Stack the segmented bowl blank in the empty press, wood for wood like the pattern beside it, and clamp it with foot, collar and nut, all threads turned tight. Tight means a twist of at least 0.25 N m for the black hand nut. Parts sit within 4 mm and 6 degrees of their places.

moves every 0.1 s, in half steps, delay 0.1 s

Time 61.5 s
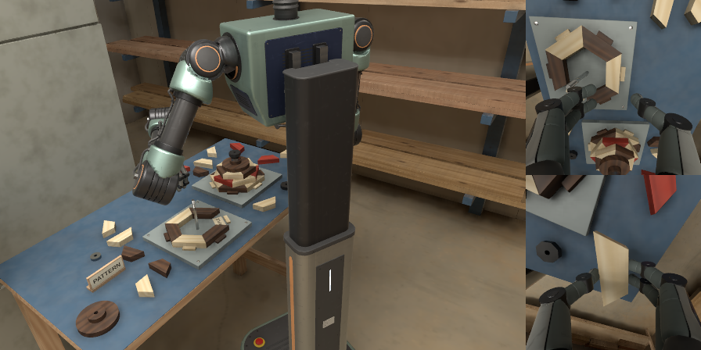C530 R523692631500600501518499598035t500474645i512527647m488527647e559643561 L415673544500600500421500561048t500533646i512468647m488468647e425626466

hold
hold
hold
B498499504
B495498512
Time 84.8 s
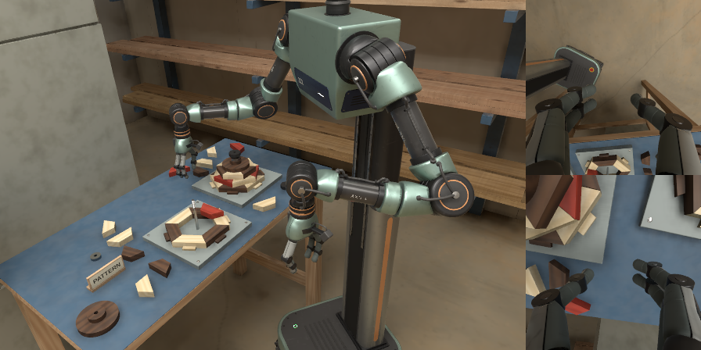C530 R417692605501600500461500408054t500463645i512535647m488535647e495630622 L514673441500600500426500432048t500533646i512468647m488468647e593626437

R525522630501502501500
R524520626
R525520628
R523520622
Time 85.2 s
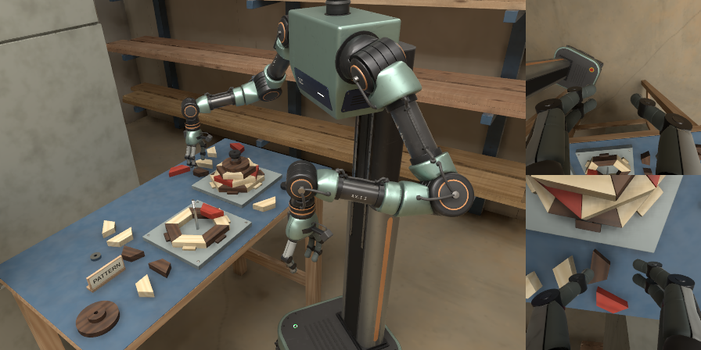C530 R423697634500600500460500408055t500463645i512535647m488535647e499620640 L514673441500600500426500432048t500533646i512468647m488468647e593626437

R519520612
R517516594
R513510566
R509506537
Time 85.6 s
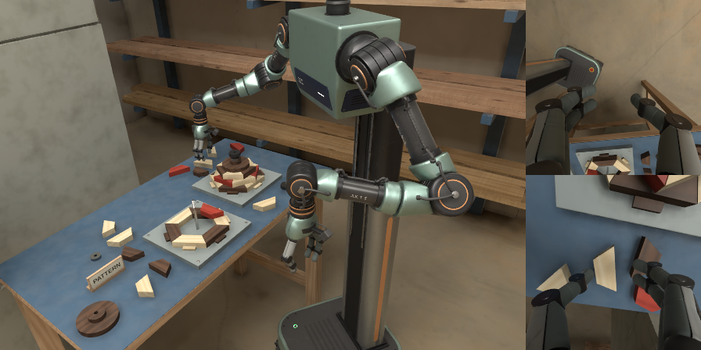C530 R426701654500600500460500408055t500463645i512535647m488535647e500614646 L514673441500600499426500432048t500533646i512468647m488468647e593626437

R506502516
hold
hold
hold
hold
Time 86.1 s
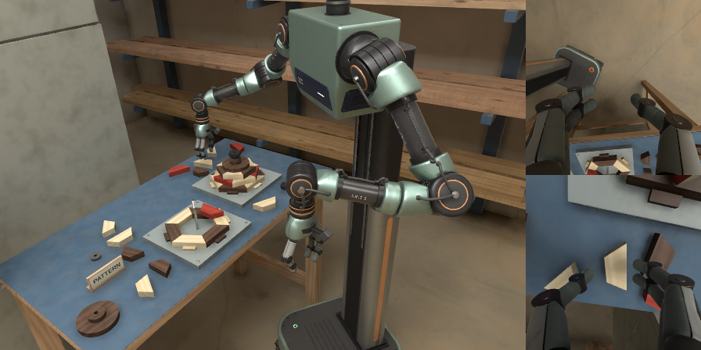C530 R426702656500600500460500408055t500463645i512535647m488535647e499613646 L514673441500600499426500432048t500533646i512468647m488468647e593626437

hold
R503498497
R502498496
hold
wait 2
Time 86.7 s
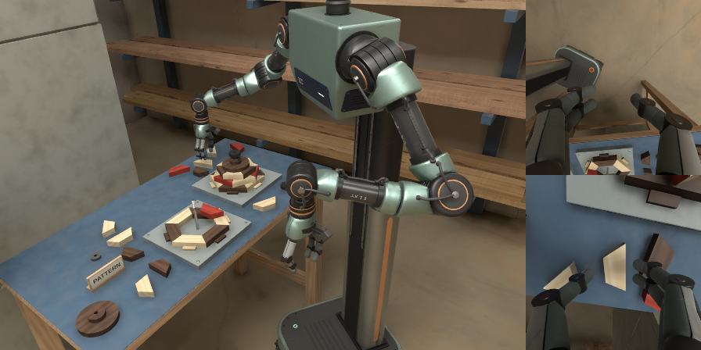C530 R426702656500600500460500408055t500463645i512535647m488535647e499614646 L514673441500600499426500432048t500533646i512468647m488468647e593626437

R501510499
R502526496499500501500
R500540494
R500544497t500504500i500496500m500496500
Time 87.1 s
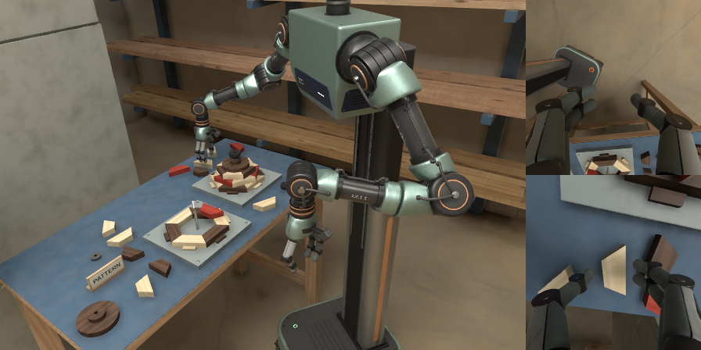C530 R426707656500600500460499408055t500463645i512535647m488535647e498617643 L514673441500600499426500432048t500533646i512468647m488468647e593626437

R502534496t500508500i500493500m500493500
R503522497t500504500i500497500m500497500
Rt500502500i500497500m500497500
R503500500t500505500i500495500m500495500
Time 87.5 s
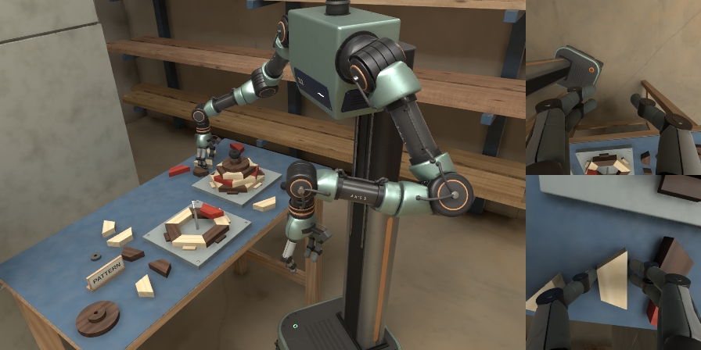C530 R426713655500600499460499408045t500469646i512531647m488531647e496619639 L514673441500600499426500432048t500533646i512468647m488468647e593626437

hold
Rt500505500i500495500m500495500
Rt500503499i500498499m500498499
Rt500506498i500496499m500496499
R501496499t500509497i500494498m500494498
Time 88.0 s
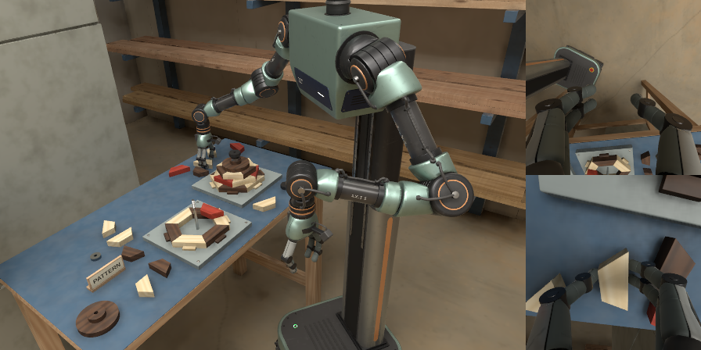C530 R426713655500600500460500408037t500473645i512527647m488527646e496619639 L514673441500600499426500432048t500533646i512468647m488468647e593626437

R501482499t500508498
R502466496501504499500t500508498i500492498m500493498
R500456473501516499500i500493499m500493499
R498454443500528500500
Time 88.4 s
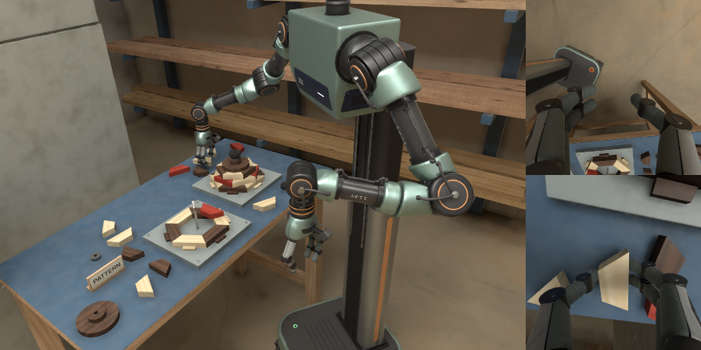C530 R426707653500600500456501410035t500473645i512526646m488526646e498618642 L514673441500600499426500432048t500533646i512468647m488468647e593626437

R494460412500546500500
R491470390500560500500
R487480380500570500500
R487484383500576500500
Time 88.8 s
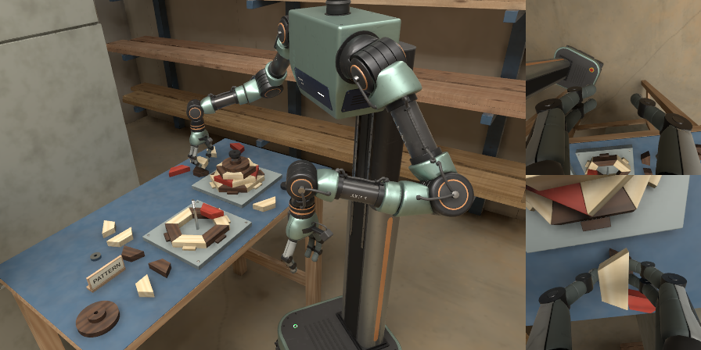C530 R423701631500600501423501436035t500473645i512526647m488526647e500623637 L514673441500600499426500432048t500533646i512468647m488468647e593626437

R488488382499582501500
R491490385499584501500
R492492386500584500500
R495492389500584500500
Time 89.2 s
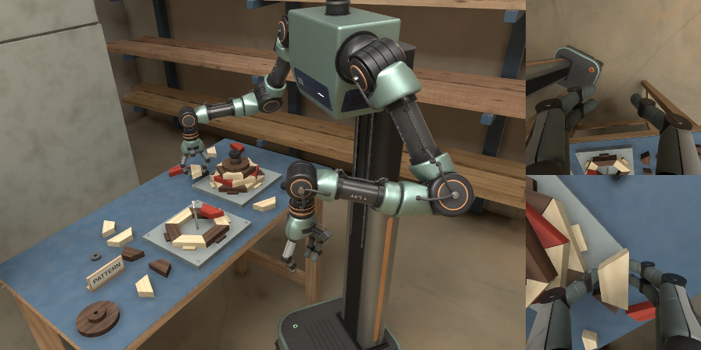C530 R420699605501600501400501494035t500473645i512526647m488526647e498632621 L514673441500600499426500432048t500533646i512468647m488468647e593626437

R495492389499584501500
R495492389499582501500
R498492384500582500500
R502494383500580500500
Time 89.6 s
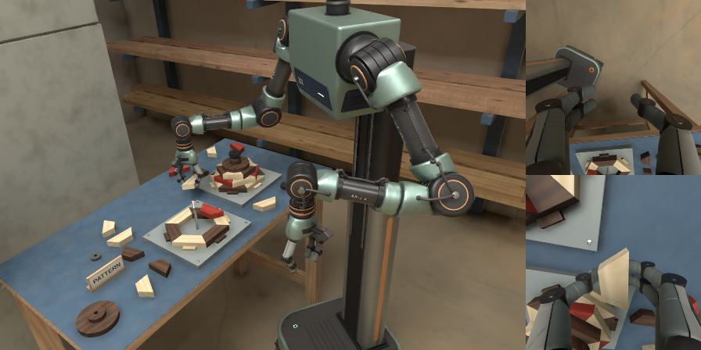C530 R419698580501600500416500554035t500473645i512526647m488526647e496637600 L514673440500600499426500432048t500533646i512468647m488468647e593626437

R504494384500572500500
R506492387500564500500
R507490403500550500500
R509494423500536500500
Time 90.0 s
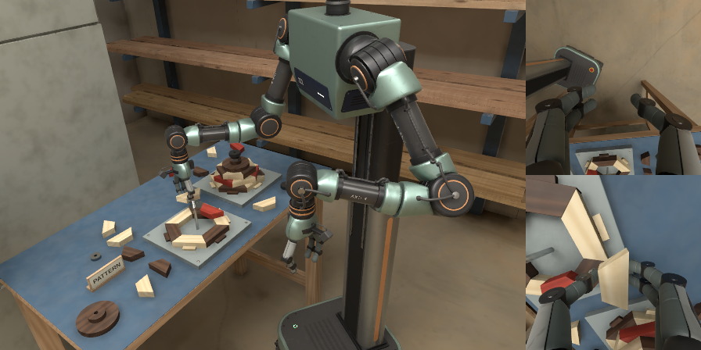C530 R420696553501600500453500588035t500473645i512526647m488526647e495638581 L514673440500600500426500432048t500533646i512468647m488468647e593626437

R507496445499524501500
R506498471499512501500
R502498487
hold
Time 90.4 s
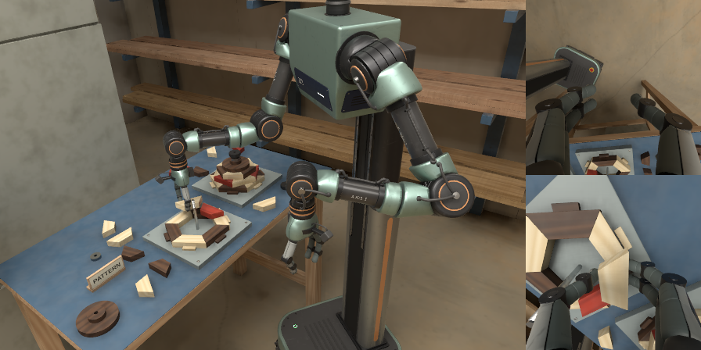C530 R421696547500600500461500592035t500473645i512526647m488526647e495637574 L514673440500600500426500432048t500533646i512468647m488468647e593626437

R503498503500500500500
R503498503
hold
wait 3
R500498506
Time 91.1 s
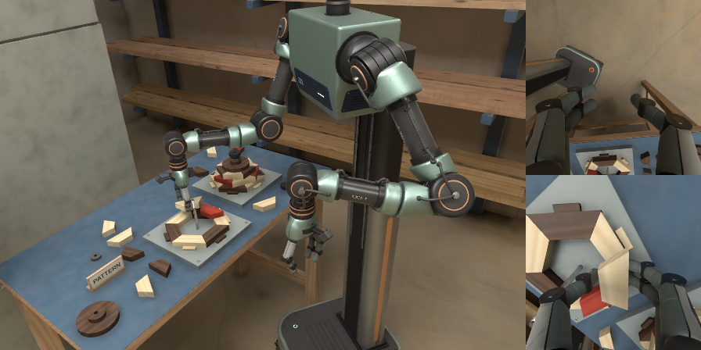C530 R421696547500600500461500592035t500473645i512526647m488526647e495637574 L514673440500600500426500432048t500533646i512468647m488468647e593626437

hold
hold
hold
R500508503501500499500
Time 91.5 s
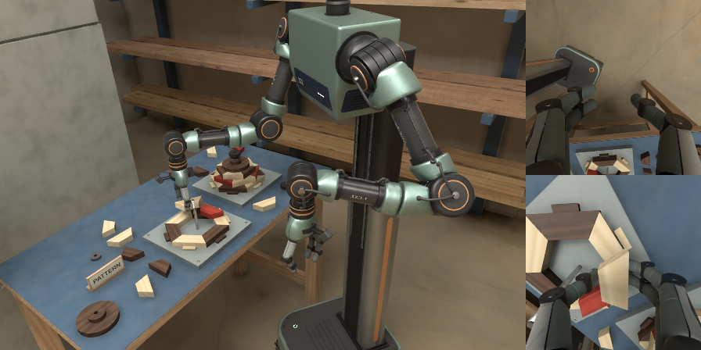C530 R420696548500600500461500592035t500473645i512526647m488526647e495637574 L514673440500600500426500432048t500533646i512468647m488468647e593626437

R500518506
R501522501500502497500
R504520496
R505516493
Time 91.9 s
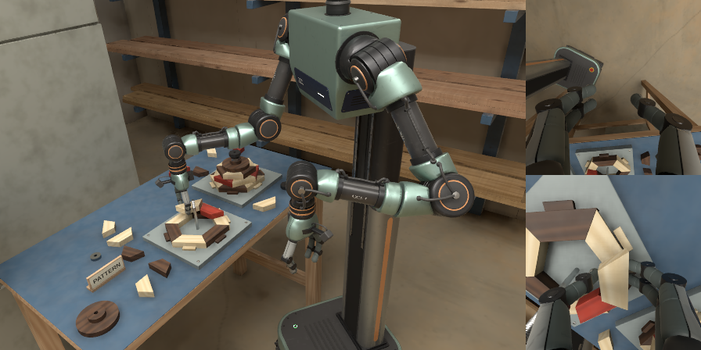C530 R420701547502600501461500592035t500473645i512526647m488526647e494636574 L514673440500600500426500432048t500533646i512468647m488468647e593626437

R503512495
R503506497
R503504500
hold
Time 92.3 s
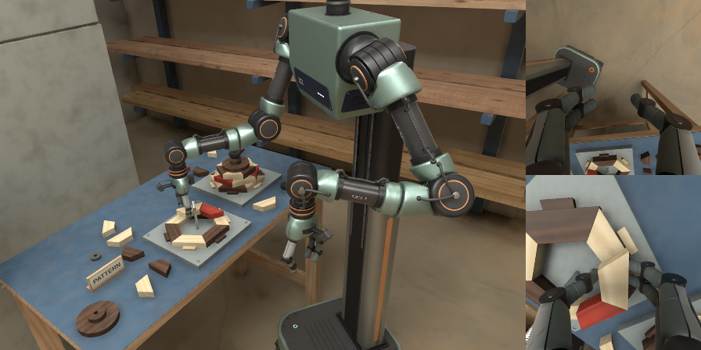C530 R421703546502600501461500592035t500473645i512526647m488526647e494636573 L514673440500600500426500432048t500533646i512468647m488468647e593626437

hold
Rt500506499i500495499m500495499
Rt500502500i500498500m500498500
Rt500499500i500501500m500501500
R501496501t500498500i500502500m500502500
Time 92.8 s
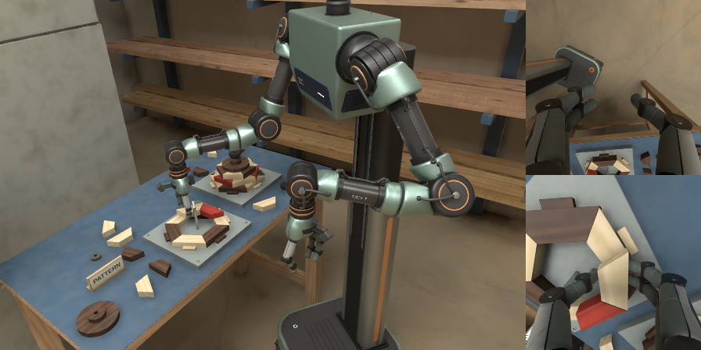C530 R421703546502600501461500592037t500472646i512527647m488527647e494636573 L514673440500600500426500432048t500533646i512468647m488468647e593626437

R501486501t500497500i500504500m500504500
R501472501t500496500i500504500m500504500
R503456500501500501500i500504500m500504500
R504446502
